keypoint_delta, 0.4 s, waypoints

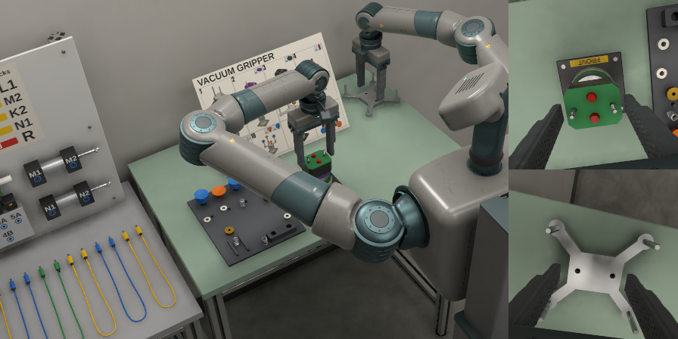R 228 1315 1789, 0 100 0, 52 0 -85, 86. L 33 1239 1405, 0 100 0, -89 0 -46, 80. Base. Camera 1355, -7 67 74, 99 11 0

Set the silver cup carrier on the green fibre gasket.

R500500500 L492464497501499500501499500 B500500500
